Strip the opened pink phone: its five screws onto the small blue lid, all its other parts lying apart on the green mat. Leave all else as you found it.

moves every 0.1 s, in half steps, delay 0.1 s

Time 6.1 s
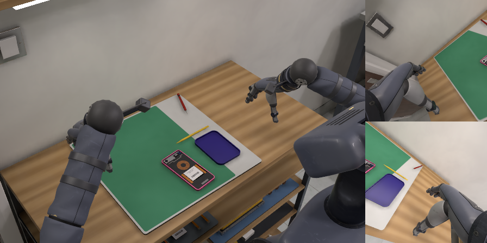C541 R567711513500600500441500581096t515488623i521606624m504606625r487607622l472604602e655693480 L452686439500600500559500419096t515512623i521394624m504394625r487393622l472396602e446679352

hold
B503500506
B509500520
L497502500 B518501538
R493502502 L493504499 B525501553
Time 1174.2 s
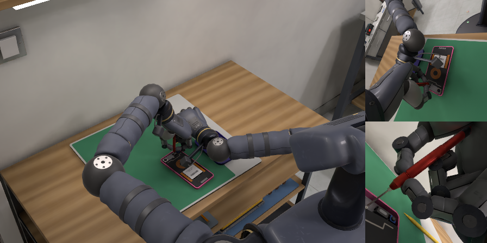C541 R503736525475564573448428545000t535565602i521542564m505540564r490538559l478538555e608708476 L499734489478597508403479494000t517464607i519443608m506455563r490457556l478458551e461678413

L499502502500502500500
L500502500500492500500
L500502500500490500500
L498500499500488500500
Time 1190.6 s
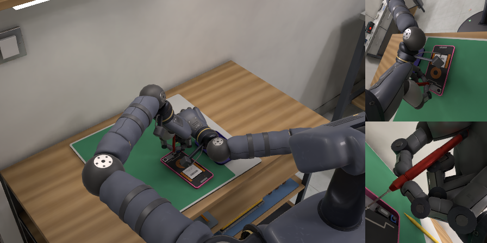C541 R503736525475564573448428545000t535565602i521542564m505540564r490538559l478538555e609709476 L498734490477597508403478488000t518464606i518443608m506455563r490457556l478458551e461677413

L500502500500488500500
L500502500500490500500
L500502500500494500500
hold
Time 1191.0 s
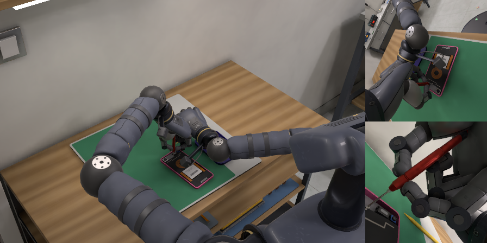C541 R503736525475564573448428545000t535565602i521542564m505540564r490538559l478538555e609709476 L498734490477597506405478480000t518464606i518443608m506455563r490457556l478458551e460677412

hold
hold
hold
Lt499492495i501506498
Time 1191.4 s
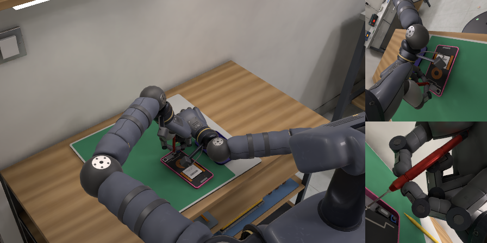C541 R503736525475564573448428545000t535565602i521542564m505540564r490538559l478538555e609709476 L498734490476597506405478480000t518464606i518443608m506455563r490457556l478458551e460677412

hold
hold
hold
hold
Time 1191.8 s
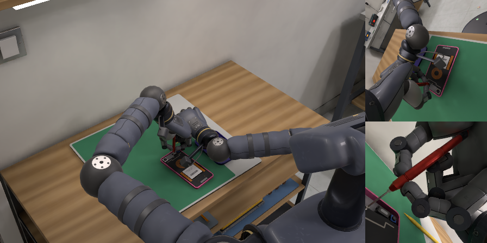C541 R503736525475564573448428545000t535565602i521542564m505540564r490538559l478538555e609709476 L498734490477597506405478480000t517464606i518443608m506455563r490457556l478458551e460677412

L499502502500498500500
L499502502500496500500
L500502500500496500500
L500502500500496500500
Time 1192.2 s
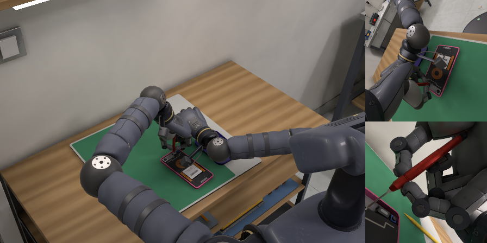C541 R503736525475564573448428545000t535565602i521542564m505540564r490538559l478538555e609709476 L498734490477597505405478478000t517464606i518443608m506455563r490457556l478458551e460677412

hold
hold
hold
L499504502500496500500
L499504502500490500500
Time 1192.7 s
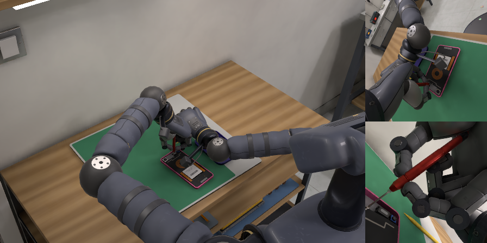C541 R503736525475564573448428545000t535565602i521542564m505540564r490538559l478538555e609709476 L498734490477597505405478477000t517464606i518443608m506455563r490457556l478458551e460677411

L497504500500486500500e495492493
L497506500500482500500
L497506500500476500500
L498506499500472500500
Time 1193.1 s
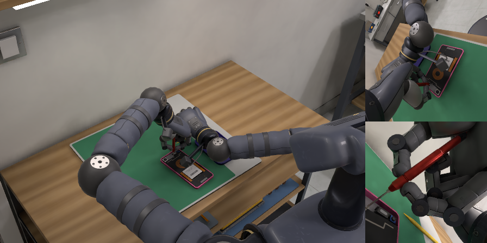C541 R503736525475564573448428545000t535565602i521542564m505540564r490538559l478538555e608708476 L498734490476597503408478467000t516464606i518443608m506455563r490457556l478458551e459676410

L498506499500470500500
L498504499499470502500
L497504500499470502500
L497504500500470500500e497486495
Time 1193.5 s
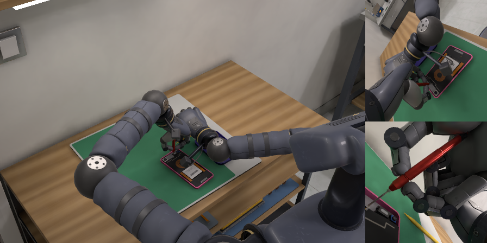C541 R503736524475564573448428545000t535565602i521542564m505540564r490538559l478538555e608708476 L498734489476597497417478448000t516464606i518443608m506455563r490457556l478458551e457674409

L500504500500470500500
L500498500500470500500t502493496i501503498
L500498500502470501500
L500498500502472501500
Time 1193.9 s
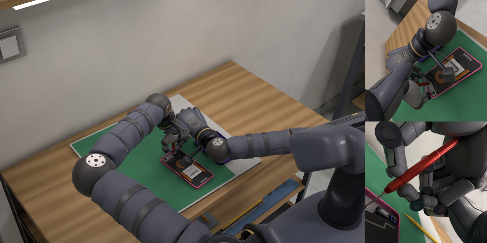C541 R503736525475564573448428545000t535565602i521542564m505540564r490538559l478538555e608708476 L498735489477597491431478431000t516464606i518443608m506455563r490457556l478458551e457672408

L501500498500472500500
L500500500500470500500
L500498500500470500500e503484500
L501498498500472500500
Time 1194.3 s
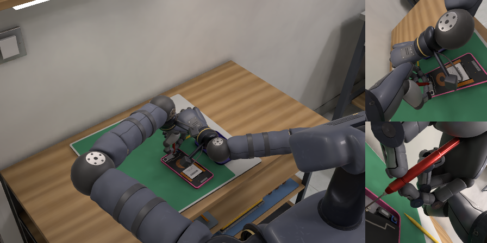C541 R503736525475564573448428545000t535565602i521542564m505540564r490538559l478538555e608708476 L497735489479597487448478417000t517464606i519443608m506455563r490457556l478458551e457669407

L500500500500472500500
L500500500500470500500
L500500500500470500500
L501500498500472500500e506484502
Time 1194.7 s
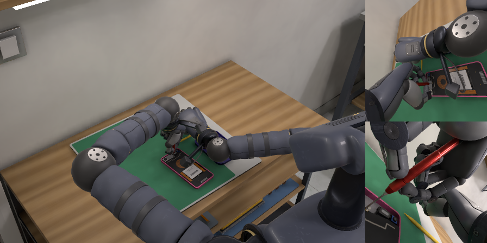C541 R503736525475564573448428545000t535565602i521542564m505540564r490538559l478538555e608708476 L498735489483597483468478408000t517464606i519443608m506455563r490457556l478458551e458667407

L501498498500478500500
L500498500500486500500
L498500499500492500500
hold
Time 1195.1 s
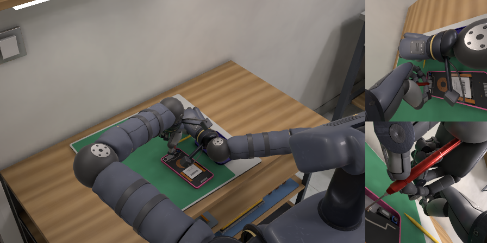C541 R503736525475564573448428545000t535565602i521542564m505540564r490538559l478538555e609709476 L498735488486597480483478404000t517464606i519443608m506455563r490457556l478458551e459665408

L500500500
hold
hold
L500498500
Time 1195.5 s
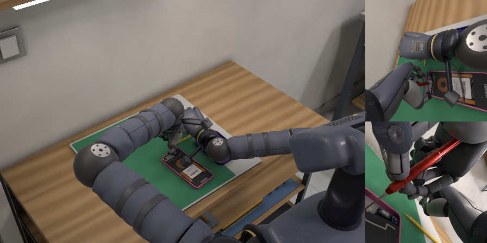C541 R503736525475564573448428545000t535565602i521542564m505540564r490538559l478538555e609709476 L498735488486597480485478404000t517464606i519443608m506455563r490457556l478458551e459665408

L500494500
L500492500
L500492500500504500500
L502494501500518500500
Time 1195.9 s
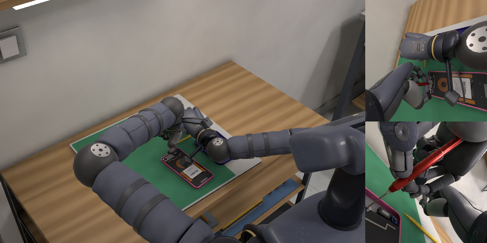C541 R503736525475564573448428545000t535565602i521542564m505540564r490538559l478538555e609709476 L498734488486597480485478404000t517464606i519443608m506455563r490457556l478458551e459664408

L503496503501538498500
L504498501501564498500
L503498500500586500500
L503498503500596500500t501492496i500505498
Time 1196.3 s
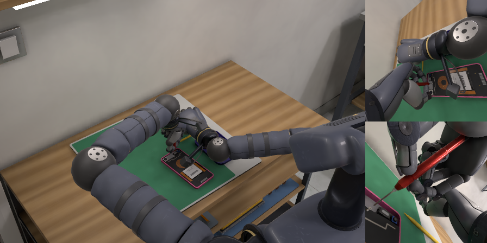C541 R503736525475564573448428545000t535565602i521542564m505540564r490538559l478538555e609709476 L498733489482597485458478412000t517464606i519443608m506455563r490457556l478458551e457667407

L503500503500598500500i501506498
L503500500502596501500
L503500500502590501500i501506497
L503500500500572500500
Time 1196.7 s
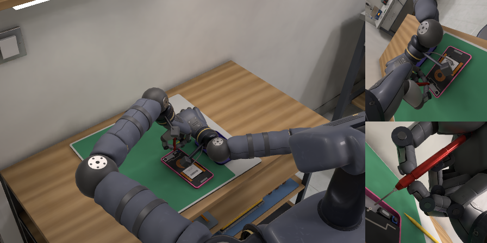C541 R503736525475564573448428545000t535565602i521542564m505540564r490538559l478538555e609709476 L498733490476597501410478461000t517464607i519443608m506455563r490457556l478458551e458676410

L503500500500548500500
L500500500500520500500i501505498
L498500499500496500500t502493496i501504498
L500500500500484500500
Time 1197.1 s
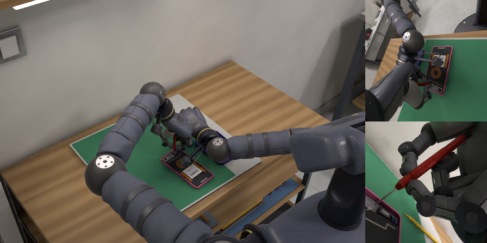C541 R503736525475564573448428545000t535565602i521542564m505540564r490538559l478538555e609709476 L499733490478597509402479497000t517464607i518443608m506455563r490457556l478458551e462679414

L500500500500480500500
L500500500500480500500t500493496
L498500499500482500500
hold
